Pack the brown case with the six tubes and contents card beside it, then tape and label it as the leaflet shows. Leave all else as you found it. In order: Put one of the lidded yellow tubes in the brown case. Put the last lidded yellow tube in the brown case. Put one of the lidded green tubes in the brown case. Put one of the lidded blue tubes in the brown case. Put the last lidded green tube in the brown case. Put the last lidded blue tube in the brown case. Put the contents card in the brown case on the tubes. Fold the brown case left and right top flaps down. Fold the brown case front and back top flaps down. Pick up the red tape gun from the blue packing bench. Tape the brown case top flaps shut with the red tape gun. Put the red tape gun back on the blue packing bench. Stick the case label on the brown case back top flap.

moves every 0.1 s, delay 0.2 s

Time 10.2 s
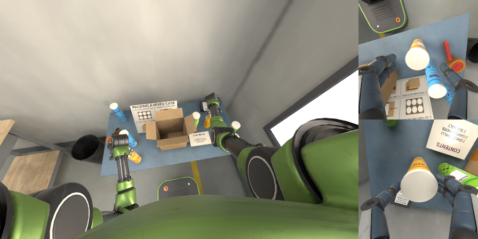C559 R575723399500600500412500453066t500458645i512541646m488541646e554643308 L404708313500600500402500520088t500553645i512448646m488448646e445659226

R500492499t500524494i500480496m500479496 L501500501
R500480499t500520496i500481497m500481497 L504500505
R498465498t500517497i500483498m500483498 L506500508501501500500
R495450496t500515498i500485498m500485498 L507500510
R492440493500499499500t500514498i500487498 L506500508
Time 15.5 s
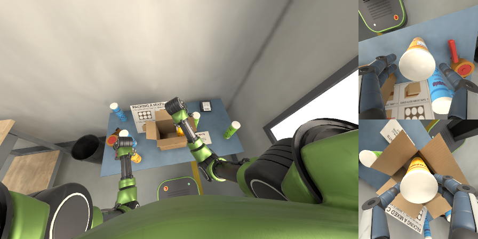C559 R503682355502600494452496413058t500462645i512537646m488538646e537657275 L405723316500600500402500521088t500553645i512448646m488448646e444659229

R497565501499514496500
R498557501499511497500
R499549500499507498500
R500540500
R501533499500502500500
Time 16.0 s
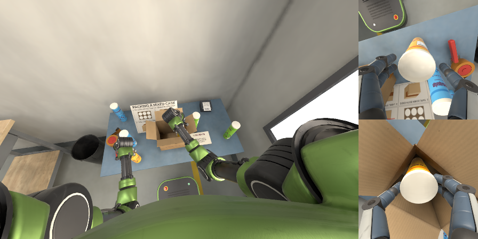C559 R502709356506599491435497424058t500462645i512537646m488538646e536656276 L405723316500600500402500521088t500553645i512448646m488448646e444659229

R501524499
R501516499
R501508499
hold
hold
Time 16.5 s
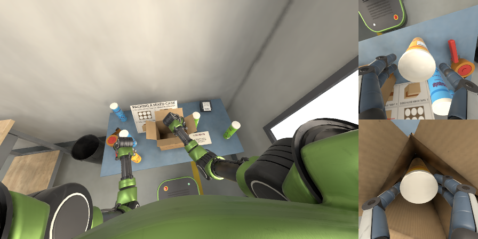C559 R502721356506599490433497425058t500462645i512537646m488538646e535656277 L405723316500600500402500521088t500553645i512448646m488448646e444659229

hold
R501500499t500506499i500495499m500494499 Lt500492500i500509500m500509500
Rt500499500i500500501m500500501 Lt500488500i500512500m500512500
Rt500499500i500502500m500501500 Lt500488500i500512500m500512500
Rt500498500i500503500m500503500 Lt500493500i500506500m500506500
Rt500497500i500503500m500504500 Lt500493500i500506500m500506500
Rt500494500i500505500m500505500 Lt500484498i500513499m500513499
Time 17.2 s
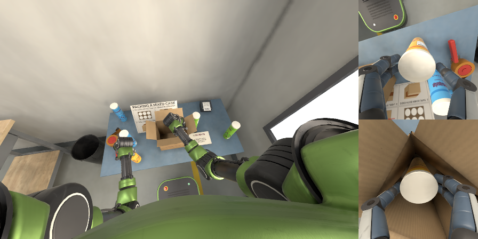C559 R502722356506599490433497425062t500460645i512539647m488540647e535656277 L405723316500600500402500521066t500542646i512459646m488459646e444659229

Rm500503500 Lt500475494i500520497m500520497
Lt500475493i500520496m500520496
Rt500499501 Lt500477494i500521496m500520496
Lt500481496i500519497m500519497
R501494499 L501492499t500483497i500517497m500517497
